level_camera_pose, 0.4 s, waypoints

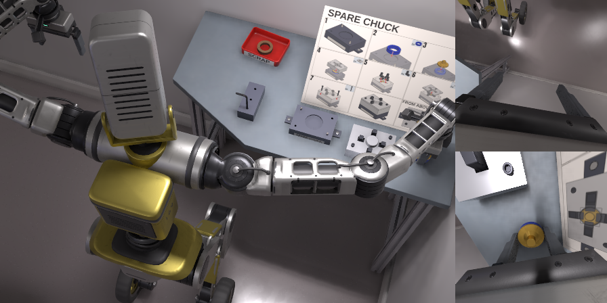R 520 1390 734, 0 100 0, 34 0 94, 49. L -475 1174 961, 0 100 0, -95 0 31, 110. Base. Camera 1408, -2 88 47, 100 2 0
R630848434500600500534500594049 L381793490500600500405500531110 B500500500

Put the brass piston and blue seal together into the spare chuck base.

R628841434500600500534500594039
